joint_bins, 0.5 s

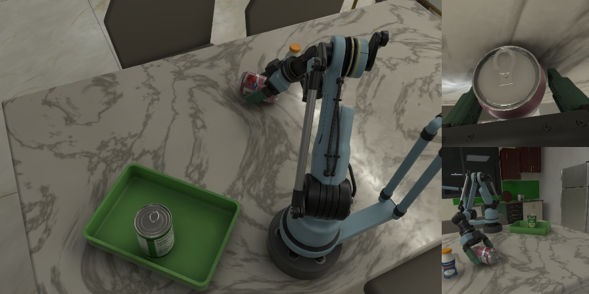R joints 32 43 144 39 78 -76, 461 -133 25, 49 41 -77, -64 77 0, 94. Camera -249 351 829, 54 -29 -79, -42 -91 4

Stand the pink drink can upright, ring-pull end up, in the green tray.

128 129 127 128 130 128 163
